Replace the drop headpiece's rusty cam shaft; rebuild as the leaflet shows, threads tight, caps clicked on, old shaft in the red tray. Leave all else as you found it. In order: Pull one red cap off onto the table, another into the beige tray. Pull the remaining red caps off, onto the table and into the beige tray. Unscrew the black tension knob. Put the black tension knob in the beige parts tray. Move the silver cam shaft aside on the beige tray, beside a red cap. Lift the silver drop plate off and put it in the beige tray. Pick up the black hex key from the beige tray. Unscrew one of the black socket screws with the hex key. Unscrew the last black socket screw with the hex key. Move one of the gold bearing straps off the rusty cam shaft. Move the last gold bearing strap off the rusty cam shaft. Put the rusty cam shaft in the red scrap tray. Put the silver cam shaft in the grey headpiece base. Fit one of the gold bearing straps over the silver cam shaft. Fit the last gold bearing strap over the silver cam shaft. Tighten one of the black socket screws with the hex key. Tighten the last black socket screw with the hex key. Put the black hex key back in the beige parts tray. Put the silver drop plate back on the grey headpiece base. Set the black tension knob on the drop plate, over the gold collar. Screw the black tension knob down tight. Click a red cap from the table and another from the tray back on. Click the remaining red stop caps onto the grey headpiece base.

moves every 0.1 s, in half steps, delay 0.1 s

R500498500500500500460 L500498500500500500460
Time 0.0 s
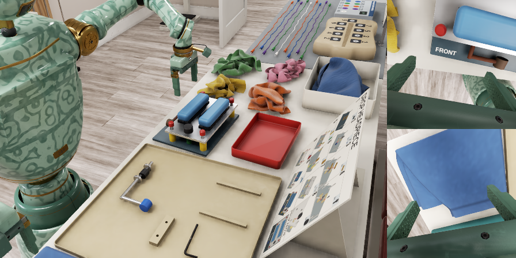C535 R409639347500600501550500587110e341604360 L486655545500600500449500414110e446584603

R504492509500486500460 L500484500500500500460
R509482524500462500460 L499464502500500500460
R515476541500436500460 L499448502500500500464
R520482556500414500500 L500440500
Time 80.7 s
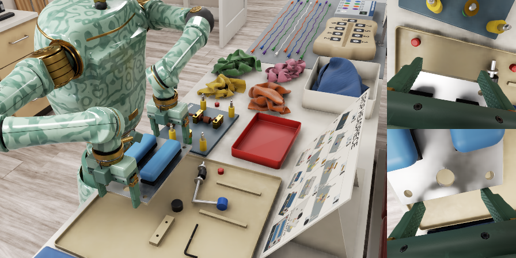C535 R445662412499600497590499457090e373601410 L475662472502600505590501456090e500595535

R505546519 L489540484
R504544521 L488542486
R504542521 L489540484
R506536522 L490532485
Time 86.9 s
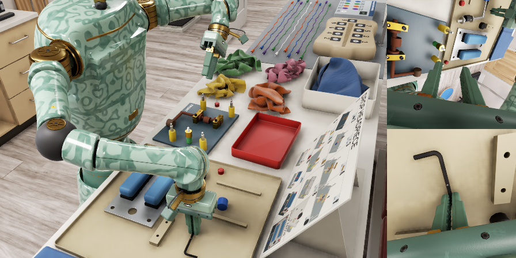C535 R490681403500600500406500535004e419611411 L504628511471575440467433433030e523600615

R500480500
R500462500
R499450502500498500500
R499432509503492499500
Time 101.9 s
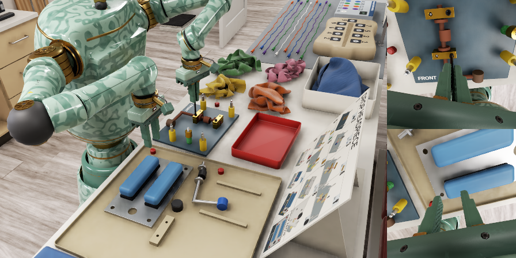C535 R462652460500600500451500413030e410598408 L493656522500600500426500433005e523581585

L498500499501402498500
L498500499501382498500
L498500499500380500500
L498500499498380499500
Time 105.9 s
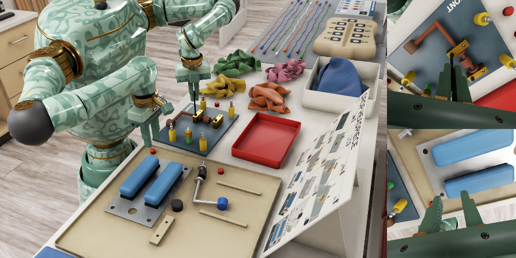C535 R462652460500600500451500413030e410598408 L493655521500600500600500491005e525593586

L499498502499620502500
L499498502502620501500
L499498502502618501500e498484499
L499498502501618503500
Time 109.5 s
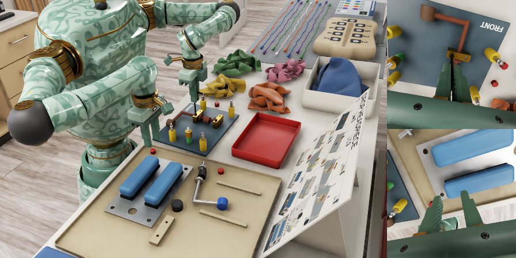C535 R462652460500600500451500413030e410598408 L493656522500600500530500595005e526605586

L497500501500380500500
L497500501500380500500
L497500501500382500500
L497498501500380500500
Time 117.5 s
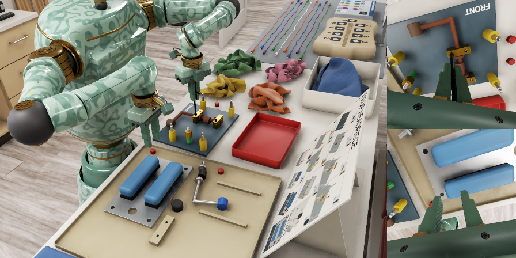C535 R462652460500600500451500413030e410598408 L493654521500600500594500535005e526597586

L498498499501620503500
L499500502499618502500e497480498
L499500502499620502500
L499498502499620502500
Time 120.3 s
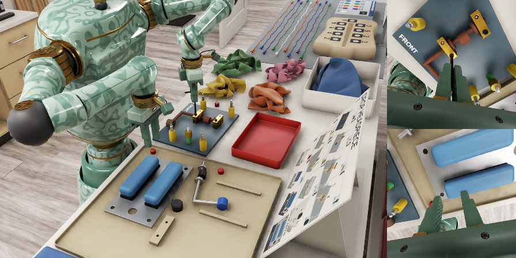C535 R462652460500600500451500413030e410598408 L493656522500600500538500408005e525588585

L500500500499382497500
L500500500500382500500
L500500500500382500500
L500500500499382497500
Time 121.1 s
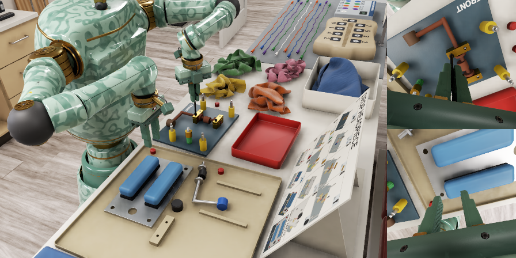C535 R462652460500600500451500413030e410598408 L493656521500600500584500555005e526600586

L500500500499382497500
L500500500498382499500
L499500502498382499500
L499500502499382497500e497542498
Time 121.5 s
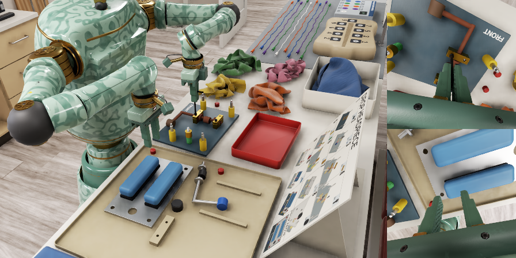C535 R462652460500600500451500413030e410598408 L493656522500600500512500599005e526606586

L497500501501382498500
L497500501500380500500
L497500501498382499500
L497500501498382499500
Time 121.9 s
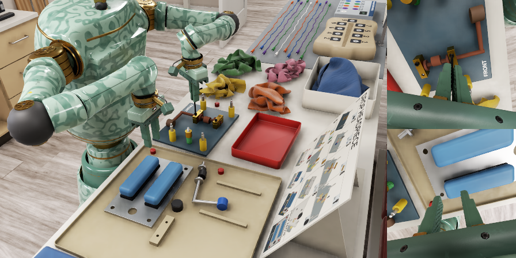C535 R462652460500600500451500413030e410598408 L493656522501600501431500572005e525615585

L497500501499382502500
L498500499500382500500
L497498498500390500500
L496498500498432499500
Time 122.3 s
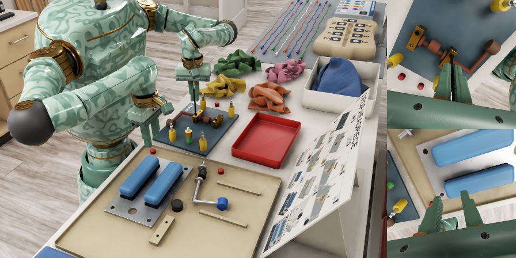C535 R462652460500600500451500413030e410598408 L493656522500600501400500496005e523622584

L497500501498474499500
hold
hold
L501488498500510500500
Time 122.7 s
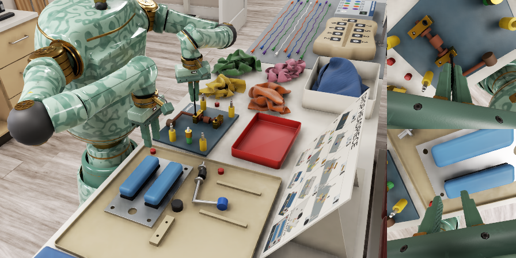C535 R462652460500600500451500413030e410598408 L493656522500600500401500484005e523623584

L501478498500522500500
L504480498499546502500
L507488497499570502500
L510494494500586500500
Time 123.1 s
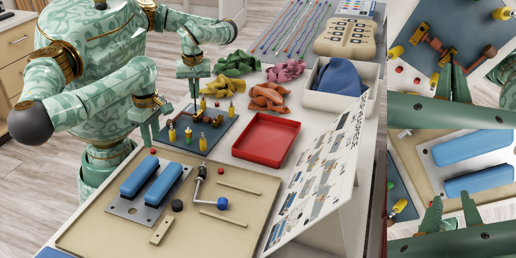C535 R462652460500600500451500413030e410598408 L494652521500600500401500516005e524618584

L510494494500594500500
L510496494499598502500
L510496494499600502500e504474505
L510496494500600500500
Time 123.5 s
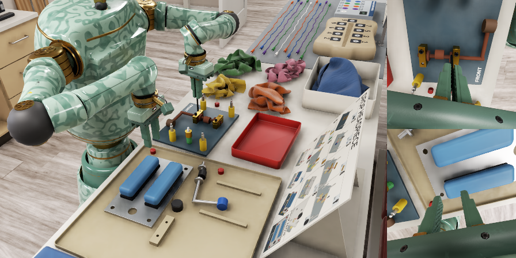C535 R462652460500600500451500413030e410598408 L496651520500600500437500577005e525611585

L510498494500600500500
L510498494499600502500
L510498494499600502500
L511496493499600502500
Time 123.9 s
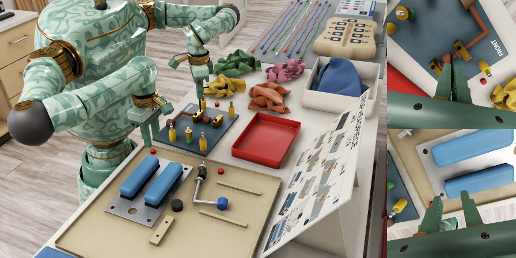C535 R462652460500600500451500413030e410598408 L498651519500600500506500600005e526604585

L509498493499600502500
L509498493499600502500
L510498494500600500500
L510498494500600500500
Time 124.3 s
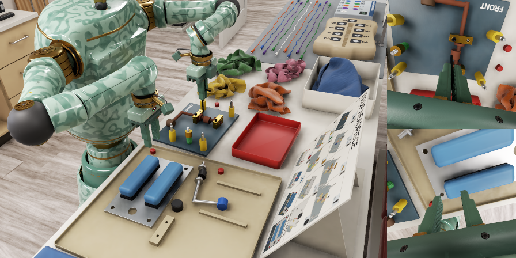C535 R462652460500600500451500413030e410598408 L501651517500600500572500570005e526598585

L510498494499600502500
L510498494499600502500e499486502
L510500494499600502500
L510500494499600502500
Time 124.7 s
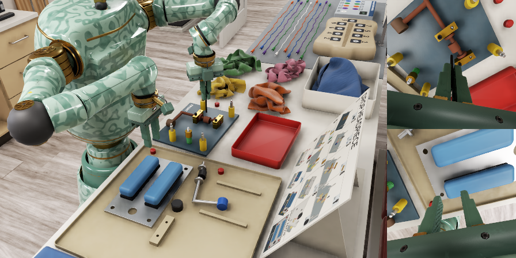C535 R462652460500600500451500413030e410598408 L503651516500600500600500503005e525594584

L511500493499600502500
L510498494499600502500
L510500494499600502500
L510500494499602502500
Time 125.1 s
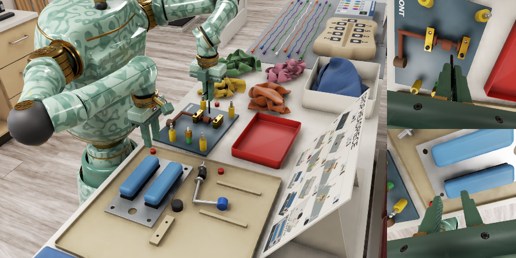C535 R462652460500600500451500413030e410598408 L506651514500600500576500434005e525589584

L510500494500600500500
L510500494500598500500
L510500494499598502500
L509502493499600502500
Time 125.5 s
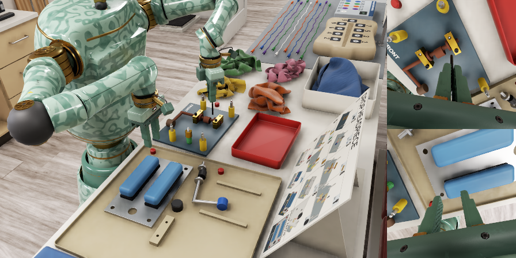C535 R462652460500600500451500413030e410598408 L508652513500600500512500401005e524586583

L510502494499600502500
L510504494500594500500
L508506495500582500500
L505510496500560500500
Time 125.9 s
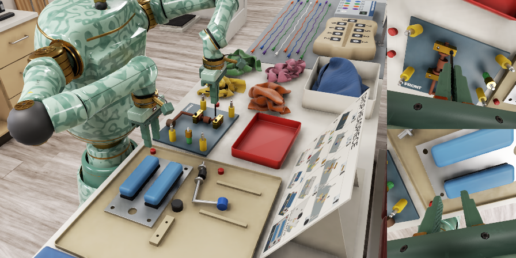C535 R462652460500600500451500413030e410598408 L510653512500600500447500415005e523583581

L504512498500536500500
L502510501500516500500
L499502502500506500500
hold
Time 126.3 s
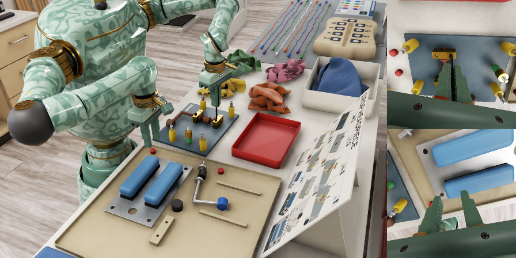C535 R462652460500600500451500413030e410598408 L511655511500600500433500426005e523584581

hold
L497500501500486500500
L496502502500474500500
L496502502500470500500
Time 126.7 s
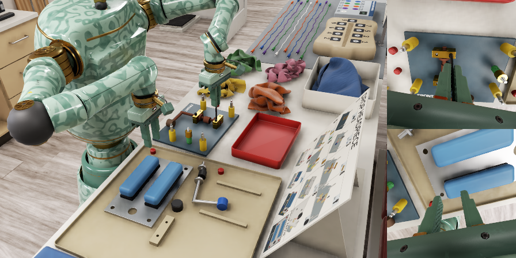C535 R462652460500600500451500413030e410598408 L510655511500600500440500420005e523584581

L498502503500474500500
L498502503500484500500
L499504502
L498506499
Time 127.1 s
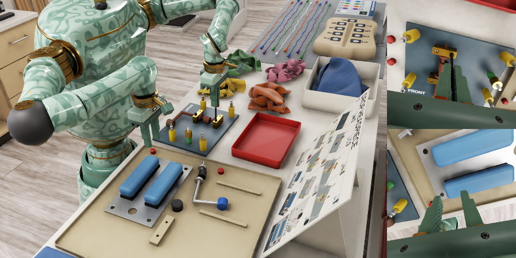C535 R462652460500600500451500413030e410598408 L510656512500600500450500413005e524585581

L498508499
hold
hold
L499500502498454499500
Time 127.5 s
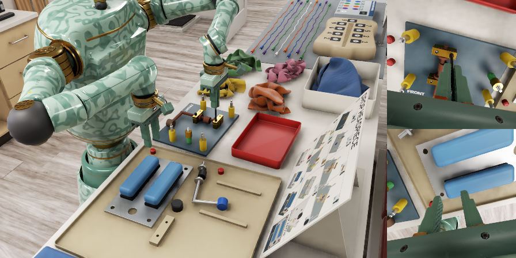C535 R462652460500600500451500413030e410598408 L510656512500600500450500413005e523586581

L499498502498408499500
L500498500500388500500e506524506
L500498500500386500500
L500498500501386498500
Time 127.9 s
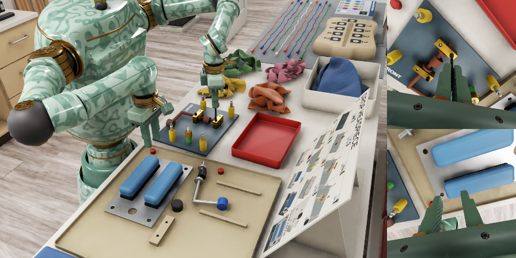C535 R462652460500600500451500413030e410598408 L510656512500600500523500403005e525590582

L500498500501388498500
L499498502501386498500
L499498502500386500500
L499498502501386498500
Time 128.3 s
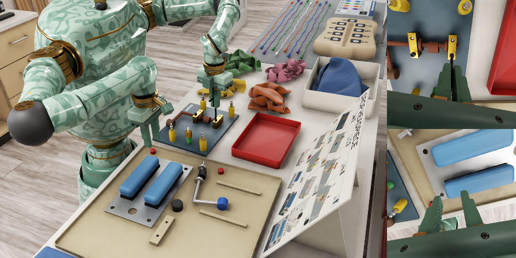C535 R462652460500600500451500413030e410598408 L510656512500600499588500452005e525594582

L499498502501386498500
L499498502501388498500
L499498502502388501500
L499498502502388501500
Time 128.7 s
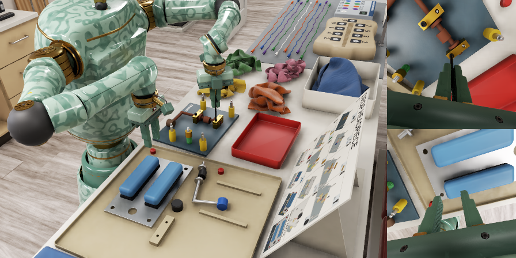C535 R462652460500600500451500413030e410598408 L510656512500600499595500533005e526598583

L498498503503386499500e500530500
L496498502501386498500
L496500502500386500500
L497500501502388501500
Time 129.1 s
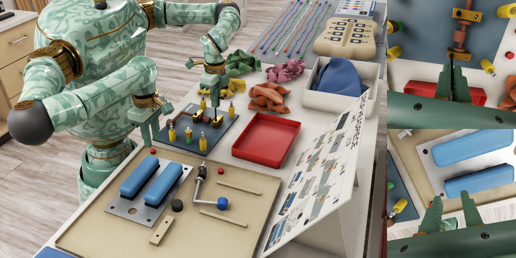C535 R462652460500600500451500413030e410598409 L511656512501600499538500592005e526604583

L497500501502388501500
L497500501500386500500
L496500502500388500500
L496500500499388502500
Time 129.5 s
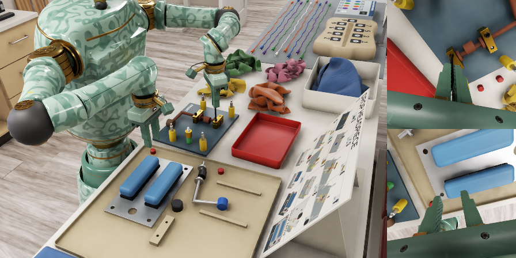C535 R462652460500600500451500413030e410598409 L511656512501600500457500590005e525610583

L496500500499388502500
L496500500500388500500
L496498500500396500500e498520496
L497494501499434502500
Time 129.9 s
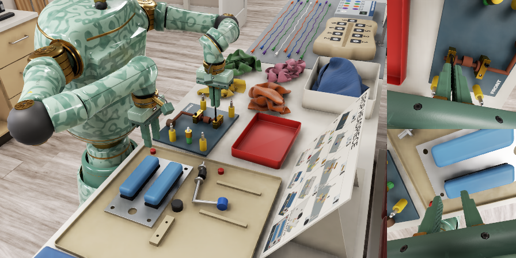C535 R462652460500600500451500413030e410598408 L510656512501600500405501531005e524615582

L498490499499482502500
L498490499499544502500
L498496499499594502500
L500498500499616502500
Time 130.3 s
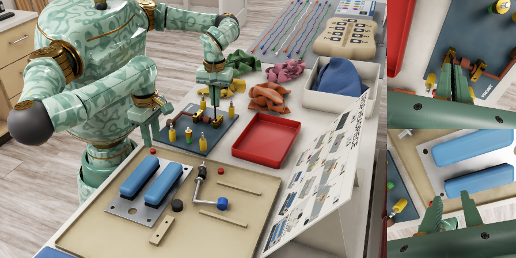C535 R462652460500600500451500413030e410598408 L510655512499600500415500552005e525612582

L502500501500620500500
L501498503500620500500
L499498502499620502500
L498498499499620502500
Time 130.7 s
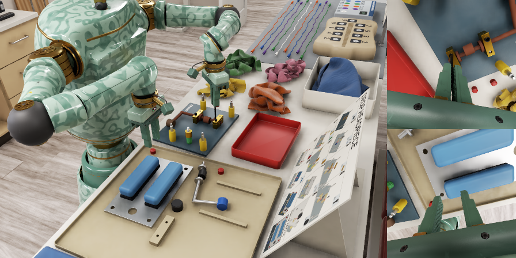C535 R462652460500600500451500413030e410598408 L510655512500600500487500599005e526604583

L500498500497620501500
L500498500497620501500
L499498502499620502500
L498498499499620502500
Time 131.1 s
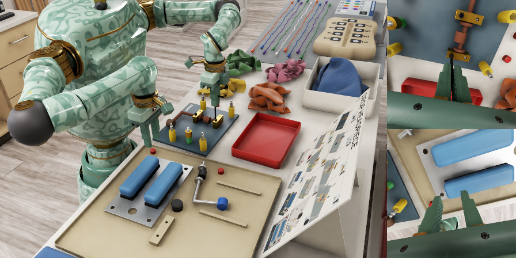C535 R462652460500600500451500413030e410598408 L510655512500600500569500573005e526598583

L498498499499620502500
L500500500499618502500
L499498502499618502500e498484499
L499498502499620502500
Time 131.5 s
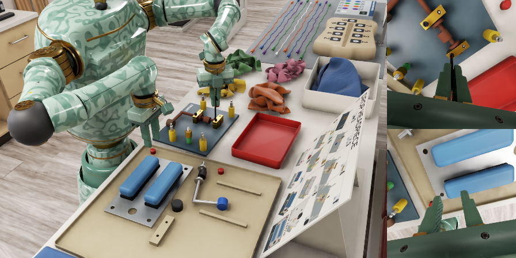C535 R462652460500600500451500413030e410598408 L510655512499600500600501493005e525593582

L499498502499620502500
L499498502499620502500
L497498501499618502500
L500500500499618502500
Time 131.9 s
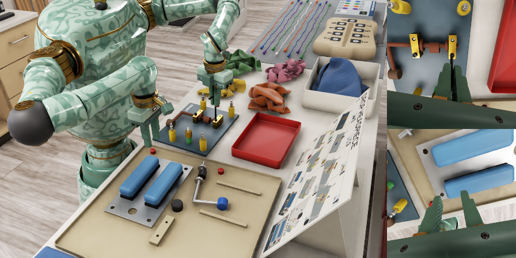C535 R462652460500600500451500413030e410598408 L510655512499600500558500419005e524589582

L500500500499620502500
L499500502499620502500
L499498502499620502500
L499498502499620502500
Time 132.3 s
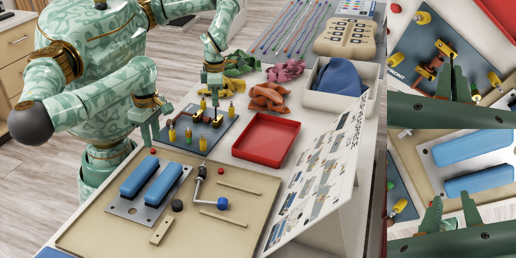C535 R462652460500600500451500413030e410598408 L510655512499600500474500403005e524585582

L499498502499612502500
L499500502500572500500
hold
L498500499500504500500
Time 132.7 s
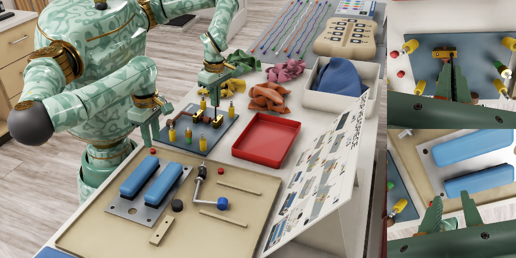C535 R462652460500600500451500413030e410598408 L510655512500600500428500430005e523583581

L500502500
L500504500
L499506502
hold
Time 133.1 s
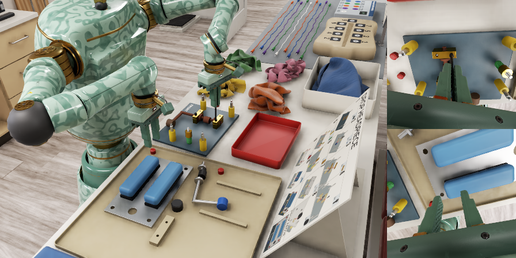C535 R462652460500600500451500413030e410598408 L510656512500600500428500431005e523584581

hold
hold
L499500502500452500500
L498500499501402498500
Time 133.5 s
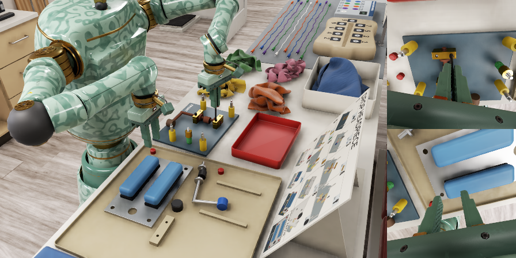C535 R462652460500600500451500413030e410598408 L510656512500600499437499422005e523584581

L498500499501380498500
L500500500500382500500
L500500500500380500500
L500500500501380498500e505526503
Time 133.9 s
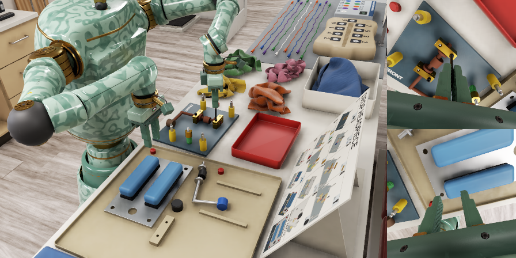C535 R462652460500600500451500413030e410598408 L510656512500600500521500402005e524587582

L499500502501382498500
L499500502498380499500
L499500502500378500500
L500500500501380498500
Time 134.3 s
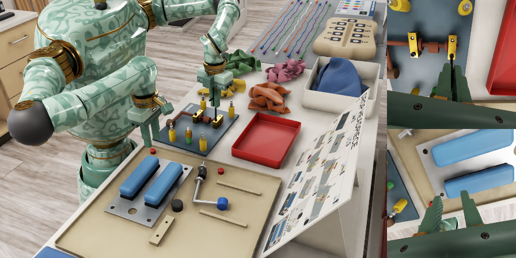C535 R462652460500600500451500413030e410598408 L510656512500600499589500454005e525593582

L500500500503382499500
L499500502501380498500
L499500502501378498500
L499498502501380498500
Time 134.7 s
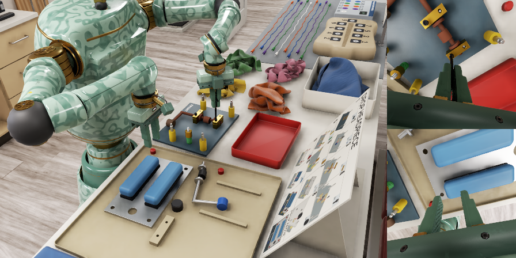C535 R462652460500600500451500413030e410598408 L510656512500600500592500540005e525597583

L499498502500380500500
L497498501500380500500
L497500501500382500500
L497500501501382498500
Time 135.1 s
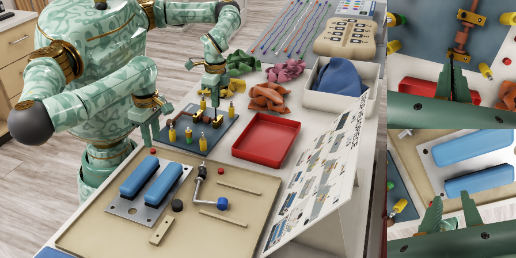C535 R462652460500600500451500413030e410598408 L511656512500600500527500596005e526602583

L497500501500380500500
L497498501500380500500
L497498501500380500500e498538496
L497500501500382500500
